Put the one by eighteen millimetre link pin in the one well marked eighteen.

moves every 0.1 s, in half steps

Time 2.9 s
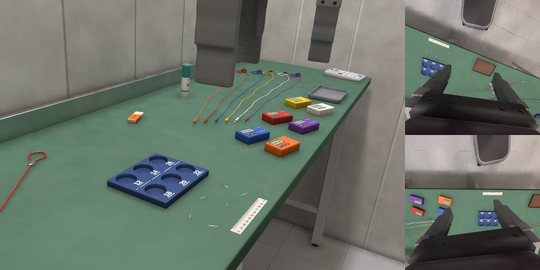C522 R552522398501600500469500405094e582406374 L513515335500600500469500405094e546409299

R500498498500500500485 L502498498
R493508495500508500500
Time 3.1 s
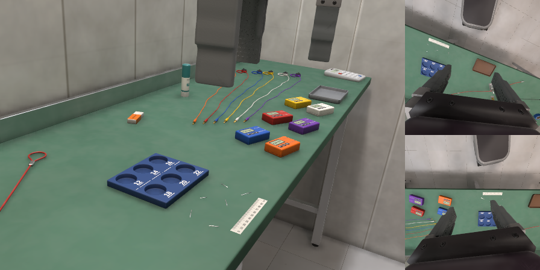C522 R551522398501600500469500405079e582406374 L513515335500600500469500405094e546409299

R477522491500522500485
R459540487500538500500
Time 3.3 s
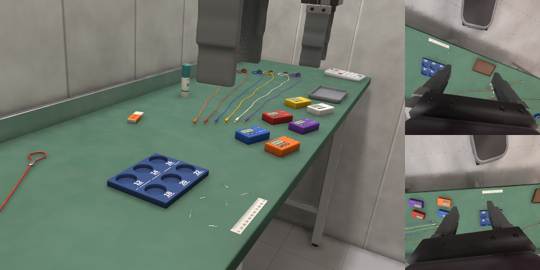C522 R548525398501600499459500409065e579408375 L513515335500600500469500405094e546409299

R444558485502554502485
R436570481502562502500
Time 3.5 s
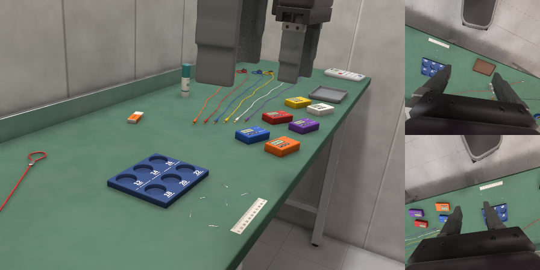C522 R541533396501600500439501420050e572413377 L513515335500600500469500405094e546409299

R436572481500564502486
R440574482500566502500
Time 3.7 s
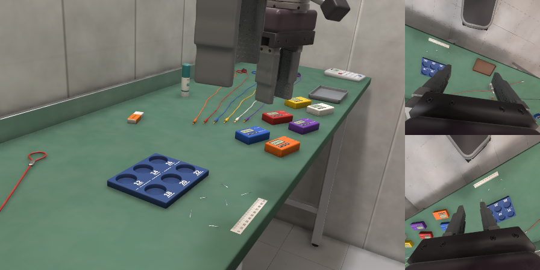C522 R534541394501600500422501438036e565420378 L513515335500600500469500405094e546409299

R444578483502566502485 L503498496
R448582483501562504500
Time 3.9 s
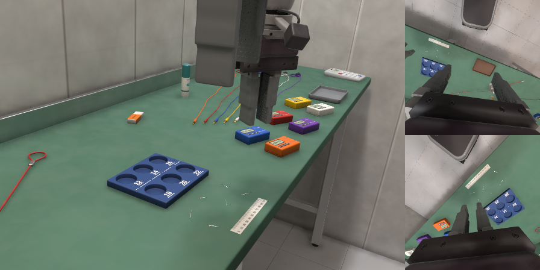C522 R528550392501600500409501458021e558428378 L513515335500600500469500405094e546409299

R451584486501558504491
R461584489501546504500
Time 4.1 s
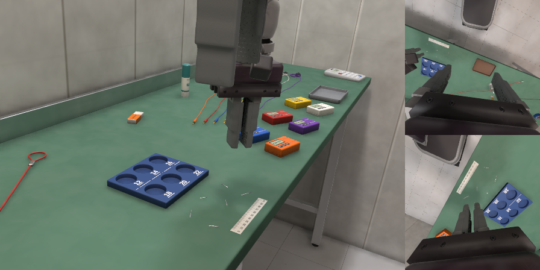C522 R523560391501600501402501478012e552437378 L513515335500600500469500405094e546409299

R471582490502532502500
R483568492500520502500
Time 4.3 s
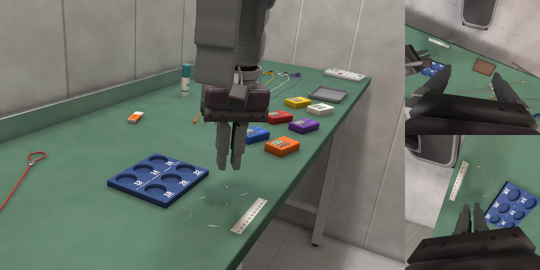C522 R520568390501600501401501488012e548446378 L513515335500600500469500405094e546409299

R493548495
R500526498
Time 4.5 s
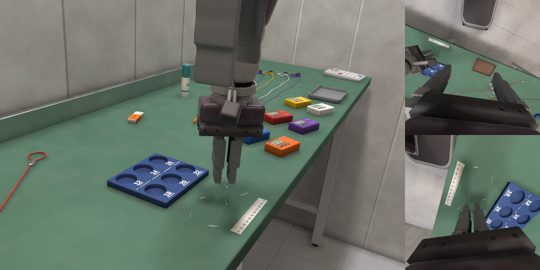C522 R519573390501600500400501490012e546451378 L513515335500600500469500405094e546409299

R502508498
hold
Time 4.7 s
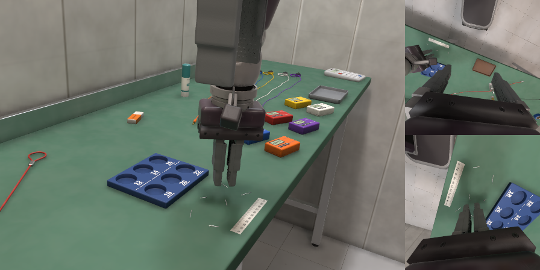C522 R519574390500600500400500490012e546452379 L513515335500600500469500405094e546409299

hold
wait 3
R502496498
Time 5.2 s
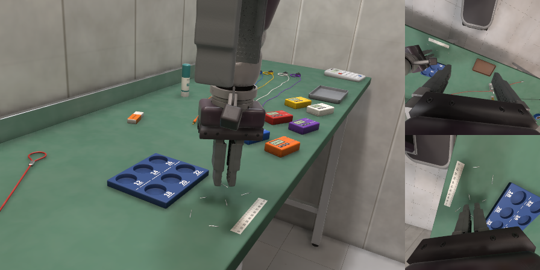C522 R519574390500600500400500490012e546452379 L513515335500600500469500405094e546409299

hold
hold
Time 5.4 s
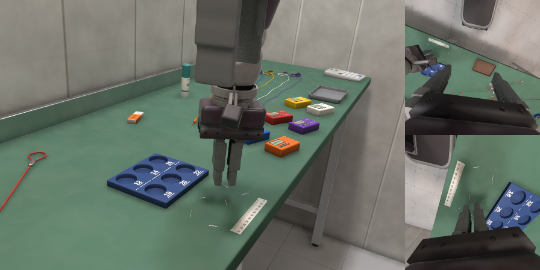C522 R520573390500600500400500490012e546452379 L513515335500600500469500405094e546409299

hold
R503502496
R503506496
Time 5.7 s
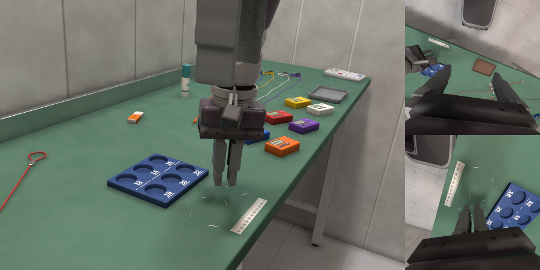C522 R520574390500600500400500490012e546452378 L513515335500600500469500405094e546409299

R501506496
R501506494
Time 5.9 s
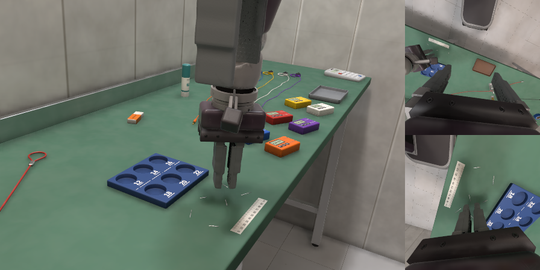C522 R520575390500600500400500490012e546453378 L513515335500600500469500405094e546409299

R503508494502502500500
R503508496
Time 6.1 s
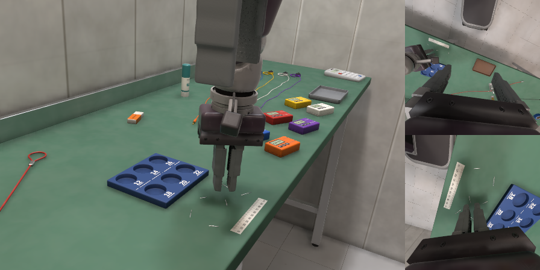C522 R520575389500600501400500490012e545454378 L513515335500600500469500405094e546409299

R503508496
R503508496
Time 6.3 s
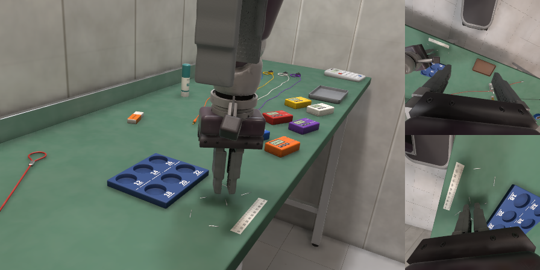C522 R520577389500600501400500491012e545455378 L513515335500600500469500405094e546409299

R503508496
R501508496
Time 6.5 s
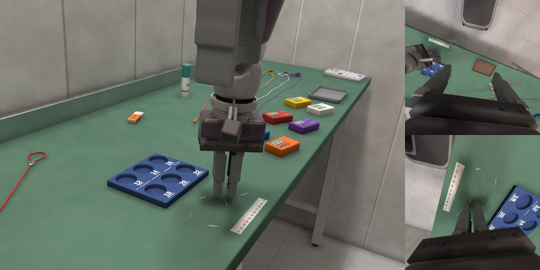C522 R520578389500600501400500491012e545456378 L513515335500600500469500405094e546409299

R500508498500500502500
R500506498
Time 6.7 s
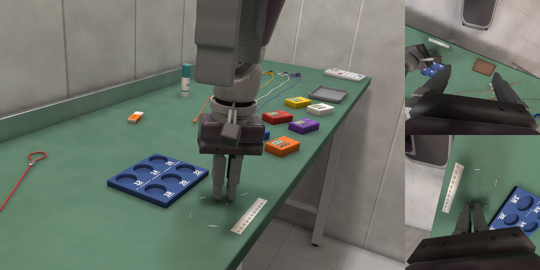C522 R520579389500600501400500491012e545457378 L513515335500600500469500405094e546409299

R502506498
R502508498
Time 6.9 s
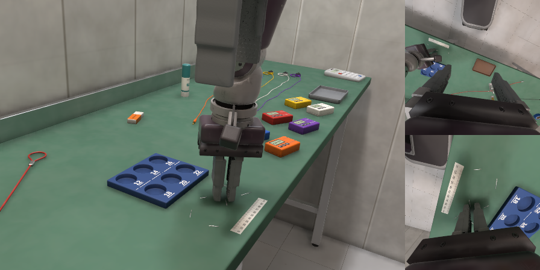C522 R520580389500600501400500491012e545458378 L513515335500600500469500405094e546409299

R502508498
R502498498
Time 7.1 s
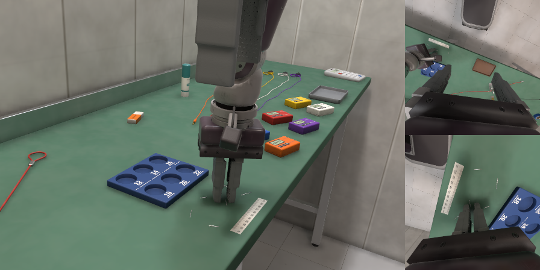C522 R520580389500600501400500491012e545458378 L513515335500600500469500405094e546409299

hold
hold
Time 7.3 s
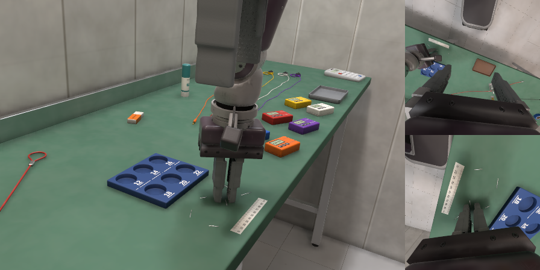C522 R520580389500600501400500491012e545458378 L513515335500600500469500405094e546409299

R500498498
hold
hold
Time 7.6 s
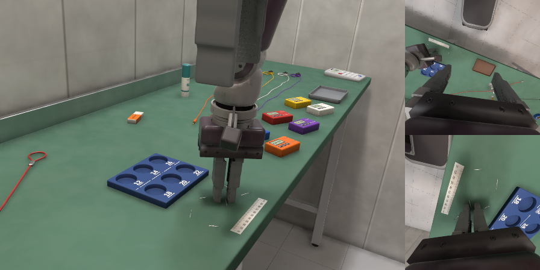C522 R520580389500600501400500491012e545458378 L513515335500600500469500405094e546409299

R500498498500500500488
hold
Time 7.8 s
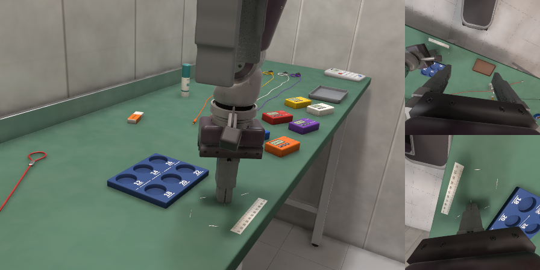C522 R520580389500600501400500491000e545458378 L513515335500600500469500405094e546409299

hold
hold
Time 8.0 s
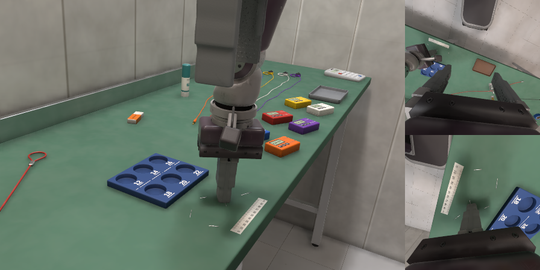C522 R520580389500600501400500491000e545458378 L513515335500600500469500405094e546409299

hold
hold
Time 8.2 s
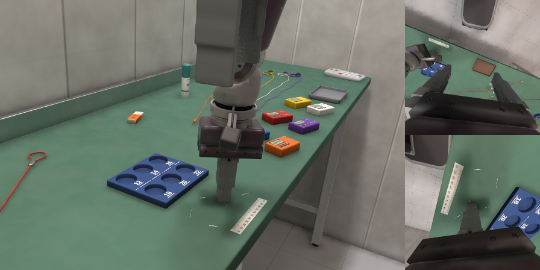C522 R520580389500600501400500491000e545458378 L513515335500600500469500405094e546409299

hold
R502492498
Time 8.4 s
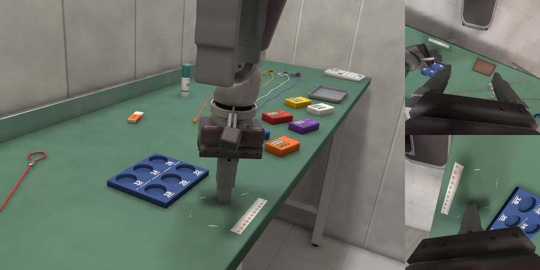C522 R520580389500600501400500491000e545458378 L513515335500600500469500405094e546409299

R502486498500500500512
R502488500
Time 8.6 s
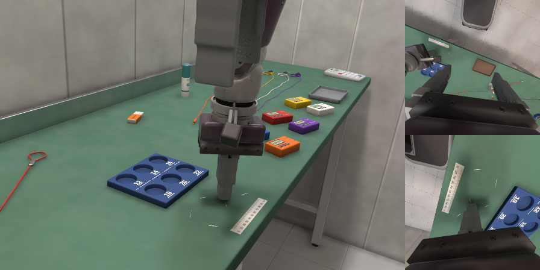C522 R520579389500600501400500491011e545457378 L513515335500600500469500405094e546409299

R502492500
R500494500
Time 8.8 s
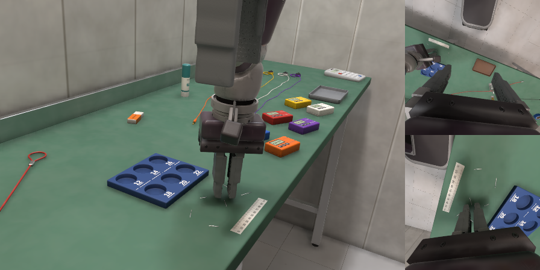C522 R520578389500600501400500491012e545456378 L513515335500600500469500405094e546409299

hold
hold
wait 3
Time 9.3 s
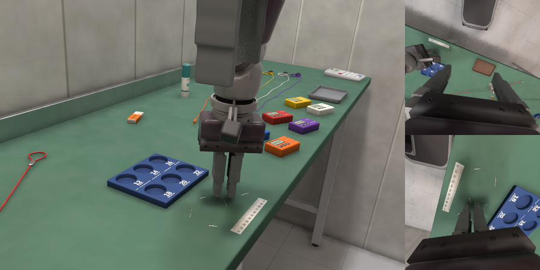C522 R520578389500600501400500491012e545456378 L513515335500600500469500405094e546409299

R502498498502498500500
R506500497502494500500
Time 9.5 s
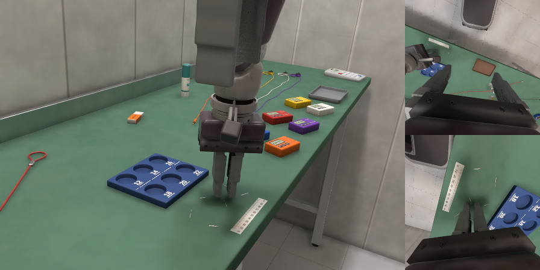C522 R520578389500600501400500491012e545456378 L513515335500600500469500405094e546409299

R507502495500494500500
R506502497500494500500
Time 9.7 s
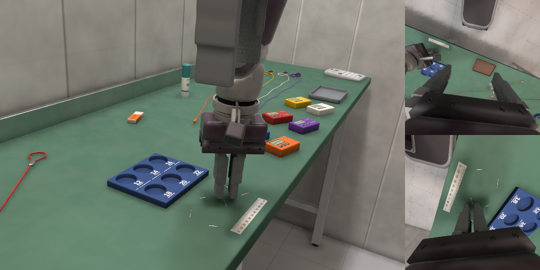C522 R520579389500600501401500488012e545456378 L513515335500600500469500405094e546409299

R504504499
R502506498
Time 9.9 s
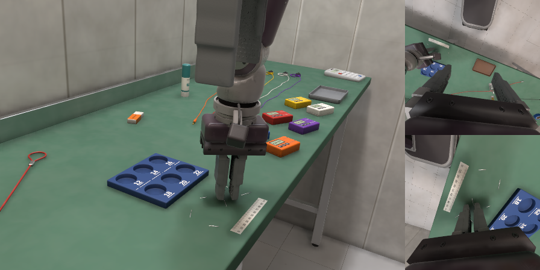C522 R521579389500600501401500486012e545457378 L513515335500600500469500405094e546409299

R502506498
R502506498
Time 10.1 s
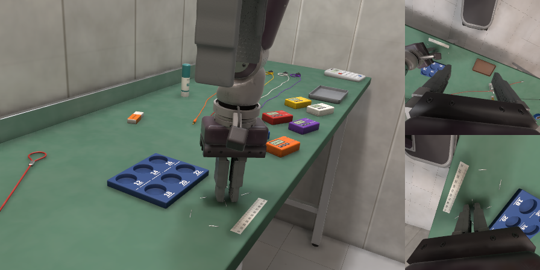C522 R521580389500600501401500486012e545458378 L513515335500600500469500405094e546409299

R500506498
R502498498
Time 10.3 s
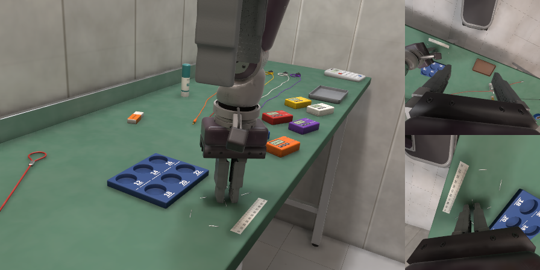C522 R521580389500600501401500486013e545458378 L513515335500600500469500405094e546409299

hold
hold
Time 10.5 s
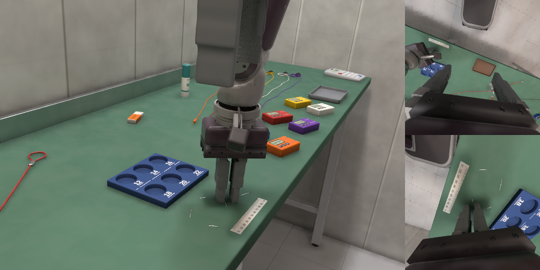C522 R521580389500600501401500486012e545458378 L513515335500600500469500405094e546409299

R500498498
hold
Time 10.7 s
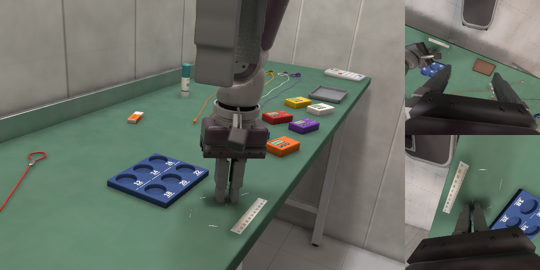C522 R521580389500600501401500486012e545458378 L513515335500600500469500405094e546409299

hold
R502498498500500500488
hold
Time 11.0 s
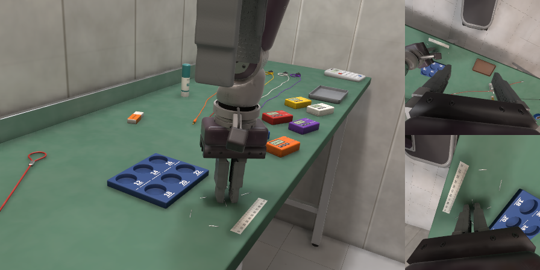C522 R521580389500600501401500486012e545458378 L513515335500600500469500405094e546409299

R500498498
hold
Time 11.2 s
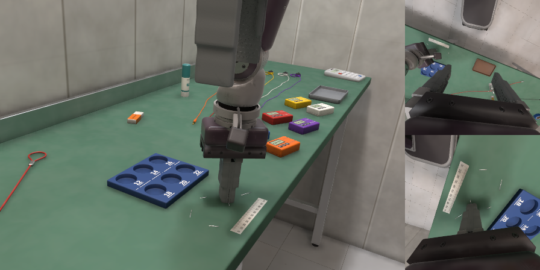C522 R521580389500600501401500486000e545458378 L513515335500600500469500405094e546409299

hold
hold
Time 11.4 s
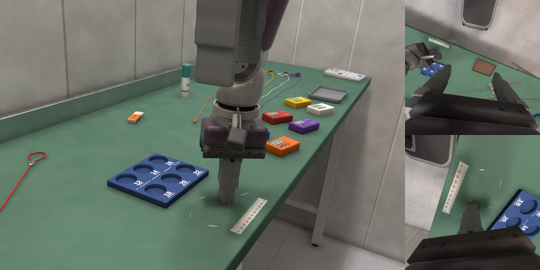C522 R521580389500600501401500486000e545458378 L513515335500600500469500405094e546409299

R496480499506500501500
R488462502512500502500
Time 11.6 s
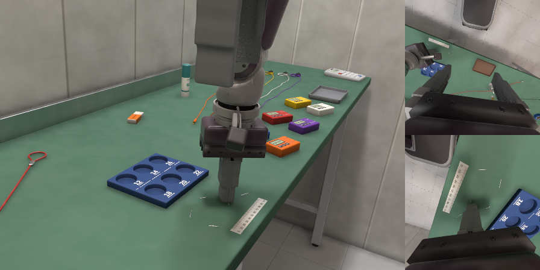C522 R520579389500600503401500486000e545456377 L513515335500600500469500405094e546409299

R463452503518500502500
R441452502524500503500
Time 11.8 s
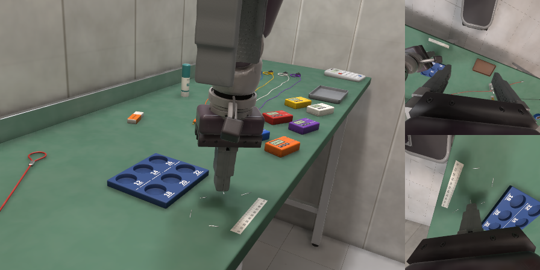C522 R517574389499600509401500486000e545453374 L513515335500600500469500405094e546409299

R423462504526500503500
R417478503522500503500
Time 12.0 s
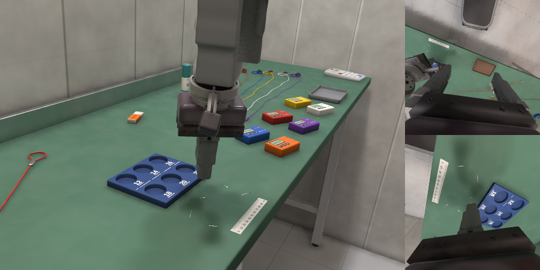C522 R511570390497599516401500486000e544453369 L513515335500600500469500405094e546409299

R419496501516500502500
R429508501512500502500
